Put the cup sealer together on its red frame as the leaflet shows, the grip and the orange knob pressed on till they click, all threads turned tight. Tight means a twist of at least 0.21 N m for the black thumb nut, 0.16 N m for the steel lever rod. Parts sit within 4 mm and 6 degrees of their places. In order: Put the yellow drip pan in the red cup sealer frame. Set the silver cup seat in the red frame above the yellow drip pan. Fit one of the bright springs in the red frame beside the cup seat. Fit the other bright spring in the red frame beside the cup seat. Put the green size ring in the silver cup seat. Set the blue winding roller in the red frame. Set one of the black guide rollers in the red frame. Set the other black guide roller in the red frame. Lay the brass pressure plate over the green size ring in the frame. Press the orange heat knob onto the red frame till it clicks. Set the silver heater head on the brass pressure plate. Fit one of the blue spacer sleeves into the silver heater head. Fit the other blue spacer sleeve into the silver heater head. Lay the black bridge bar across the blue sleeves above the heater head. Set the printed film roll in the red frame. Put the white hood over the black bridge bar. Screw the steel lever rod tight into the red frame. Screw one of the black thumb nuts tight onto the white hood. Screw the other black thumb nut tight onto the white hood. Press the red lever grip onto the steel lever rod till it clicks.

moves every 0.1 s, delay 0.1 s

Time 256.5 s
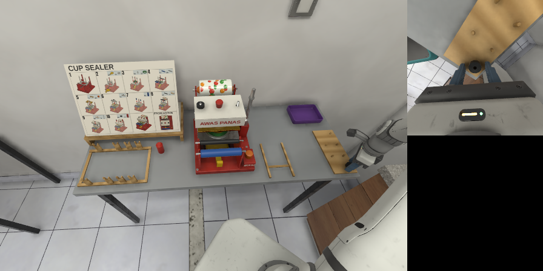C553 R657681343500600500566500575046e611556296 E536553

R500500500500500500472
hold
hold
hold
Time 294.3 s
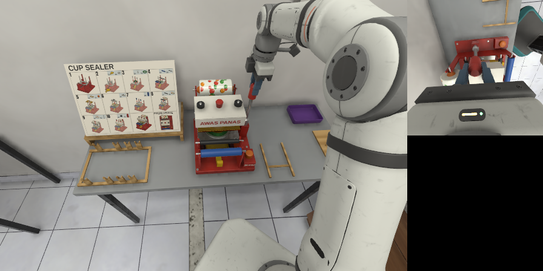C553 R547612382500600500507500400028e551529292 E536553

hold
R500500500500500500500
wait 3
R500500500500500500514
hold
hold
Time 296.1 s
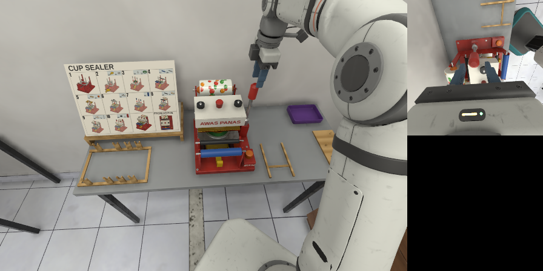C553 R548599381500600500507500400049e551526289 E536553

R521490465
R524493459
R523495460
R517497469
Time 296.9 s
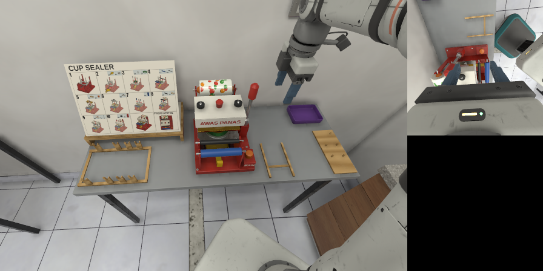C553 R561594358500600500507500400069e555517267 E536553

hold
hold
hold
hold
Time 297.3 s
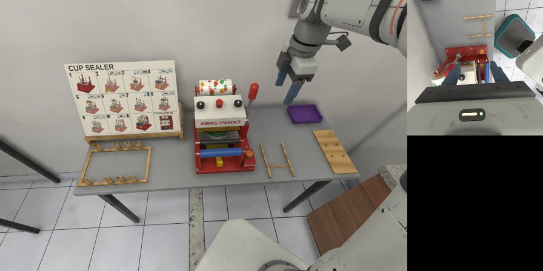C553 R561594358500600500507500400069e555517267 E536553

hold
hold
hold
hold
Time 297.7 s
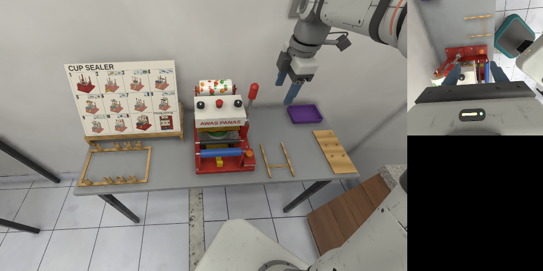C553 R561594358500600500507500400069e555517267 E536553

done
